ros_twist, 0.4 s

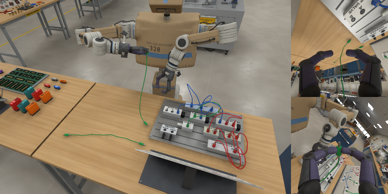R 393 -54 436, -25 95 -20, 71 32 62, 6, tips 0 -12 129, 0 11 129. L 374 3 174, 28 -36 -89, 79 61 0, 30, tips 0 24 130, 0 -23 131. Base. Camera 1178 94 871, -72 -16 -68, -18 98 -4

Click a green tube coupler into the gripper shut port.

right_twist: {linear: {x: 0.001, y: 0.002, z: 0.064}, angular: {x: 0.00, y: 0.00, z: 0.00}}
right_gripper: {position: 0.000}
right_thumb: {thumb_x: 0.000, thumb_y: 0.000, thumb_z: 0.000}
right_index: {index_x: 0.000, index_y: 0.000, index_z: 0.000}
left_twist: {linear: {x: 0.000, y: 0.001, z: -0.001}, angular: {x: 0.01, y: 0.01, z: 0.00}}
left_gripper: {position: 0.030}
left_thumb: {thumb_x: 0.000, thumb_y: 0.000, thumb_z: 0.000}
left_index: {index_x: 0.000, index_y: 0.000, index_z: 0.000}
cmd_vel: {linear: {x: 0.000, y: 0.000}, angular: {z: 0.000}}
